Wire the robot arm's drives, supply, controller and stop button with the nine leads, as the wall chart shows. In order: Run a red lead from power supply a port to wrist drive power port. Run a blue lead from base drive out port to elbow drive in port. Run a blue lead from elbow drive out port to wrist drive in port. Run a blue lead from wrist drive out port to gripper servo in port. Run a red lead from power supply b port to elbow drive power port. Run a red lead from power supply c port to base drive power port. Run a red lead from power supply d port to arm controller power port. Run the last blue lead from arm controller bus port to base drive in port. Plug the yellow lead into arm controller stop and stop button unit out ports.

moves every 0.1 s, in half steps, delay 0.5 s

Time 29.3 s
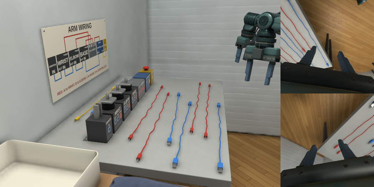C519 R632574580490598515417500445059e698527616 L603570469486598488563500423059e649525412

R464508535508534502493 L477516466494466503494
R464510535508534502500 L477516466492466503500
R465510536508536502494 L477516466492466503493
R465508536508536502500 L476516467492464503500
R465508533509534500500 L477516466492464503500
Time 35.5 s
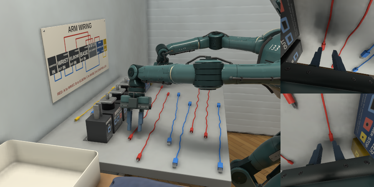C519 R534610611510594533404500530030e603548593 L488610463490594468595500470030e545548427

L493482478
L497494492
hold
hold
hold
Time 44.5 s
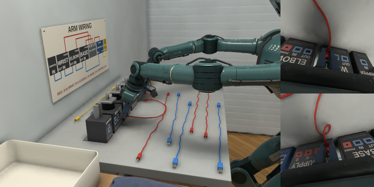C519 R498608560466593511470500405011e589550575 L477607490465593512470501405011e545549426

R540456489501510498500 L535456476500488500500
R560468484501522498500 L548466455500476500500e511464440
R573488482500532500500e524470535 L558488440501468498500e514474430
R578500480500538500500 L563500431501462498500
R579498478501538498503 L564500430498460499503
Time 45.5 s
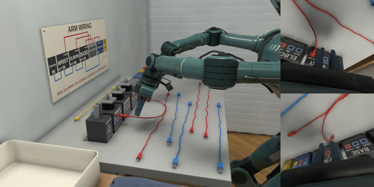C519 R517600554470593519447500415018e595542584 L493599476464593503495501400018e547542410

R579500478501538498500 L563500431501462498500
R579500478499538497500 L566500431499460497500
R579500478498540499500 L566502431498460499500
R580500476500540500500 L565502432498460499500e537500451
R578500475501538498503 L565500432499460497503
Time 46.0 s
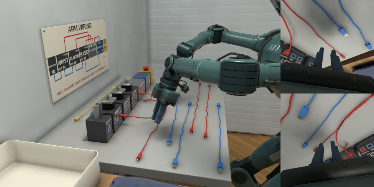C519 R538600548478594527421500439021e599539588 L510599457466593490530501405021e553540394

R578500475499538497500e497492494 L567500433499460497500
R580500476499538497500 L566500431501462498500
R580500476500540500500 L566500431500462500500
R578502475500540500500 L567502433498462499500
R573510477500538500500 L564510439499460497500
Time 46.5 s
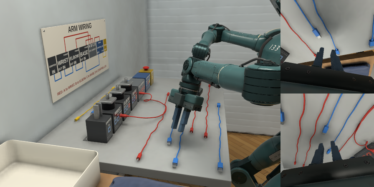C519 R559600541489594533404499471021e600538589 L527600439472594479562501421021e562541380

R569520480501538498500 L557520442499462497500
R558532483499536497500 L548532451498466499500
R543538486498530499500 L537538463500472500500
R523528491500518500500 L521528482500482500500
hold
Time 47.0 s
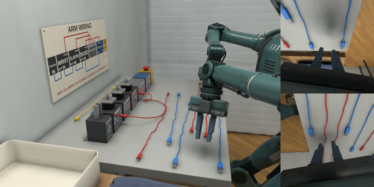C519 R580600535501594534400499506024e599537587 L544600421481594471585501448024e576545367

hold
hold
R498518499 L498518499
R498534499 L498536499
R498538499498502499500 L500540500
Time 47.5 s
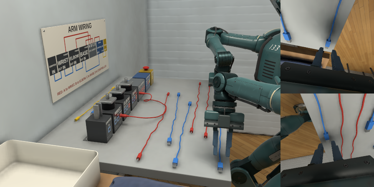C519 R591607531510594533405499530024e597542586 L554607411489594467595500470024e587550360

R496532498 L500532500
R498528499500500500500 L502528501
R500526500 L502526501
L500516500
R500504500
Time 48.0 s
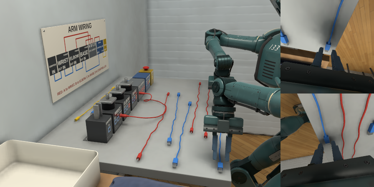C519 R591613531510594533405500530024e596545585 L553613411490594467595500470024e586550360

hold
R500502500500500500476 L500504500501500498476
hold
hold
hold
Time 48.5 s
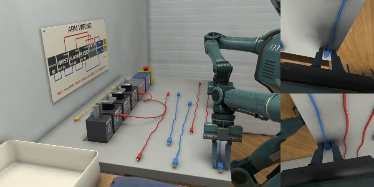C519 R590618531510594533405500530025e595548585 L554617411489594467595500470024e585551361

hold
hold
R500478500 L503480499
R498452499 L503454499
R498426499e508448502 L501424503
R498414499 L501412503
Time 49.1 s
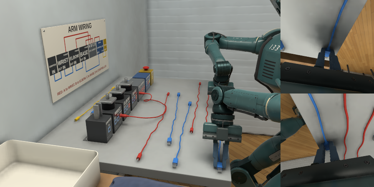C519 R591618531510594533405500530014e595548584 L553617412489594468595501470014e585551361

R499420497e512438499 L501420503
R501438498e512440495 L501438503
R499466497e507460495 L500464500
R500488500 L500488500
hold
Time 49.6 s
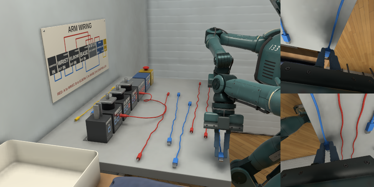C519 R590606531510594533405499530014e596542585 L554606412490594468595500470014e587550360

hold
hold
B501503500
B504509500
B508517501
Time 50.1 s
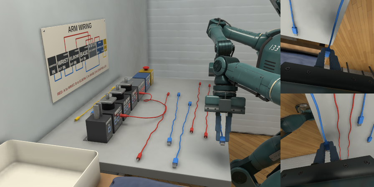C519 R590595530510594533405500530014e599530585 L554595412490594467595500470014e586548360

B512523501
B515528501
B517532501
B517534502
B517535502
B517534501
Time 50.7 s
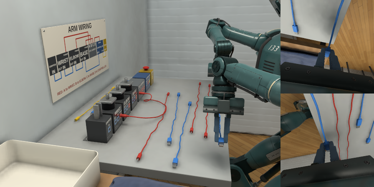C519 R588595527510594533405500530014e596531582 L551595409490594467595500470014e584548357

B517532501
B515528501
R500500500 B512523501
B509518501
B506511501
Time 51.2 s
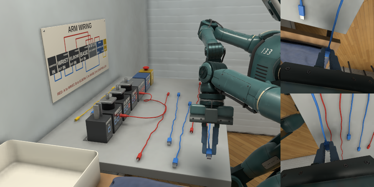C519 R574595513510594533405500530014e582531568 L538595395490594467596500471014e571548343

B502505500
hold
hold
hold
hold
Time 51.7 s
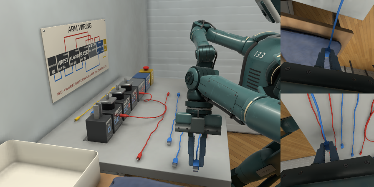C519 R562595502510594533404500529014e570531556 L527595384490594467596500471014e560548332

hold
hold
hold
R477500513500490500500 L476500524500510500500
R454500528500480500500 L452500549500520500500
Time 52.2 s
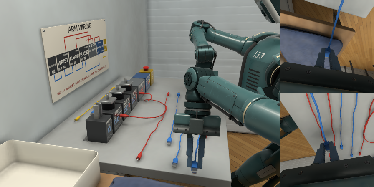C519 R562595501510594533404500529014e570531555 L526595383490594467596500471014e559548331

R438500537500474500500 L433500569500526500500
R430500540500470500500 L427498575500530500500
R427500541500468500500 L425500578502532501500
R427500541499468502500 L425500578502532501500e437480564
R429498542499468502500 L423500577502532501500
R431498541502468501500 L425498578501532503500
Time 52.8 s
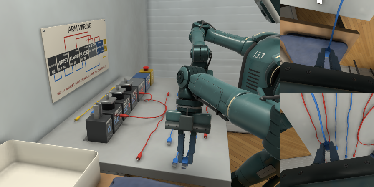C519 R555595505507594534402500520014e571531557 L520595389488594468593499462014e553546335

R435500543502466501500 L430500583501532503500
R439500543499466502500e515500515 L438502587500534500500
R447500540499466502500 L449502593500534500500
R453498539500466500500 L459502596502534501500
R461500536500466500500 L472504601502534501500
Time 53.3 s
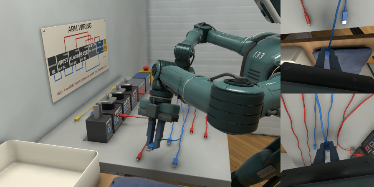C519 R536595516497594534400500491014e574534562 L500595410479594473578499438014e535542351

R469500533500468500500 L484506604502534501500
R474500532499470502500 L497506609502534501500
R479500532500470500500 L504506608500532500500
R482500529500470500500 L509506608500532500500
R485500528500470500500 L511508608502532501500e492498584
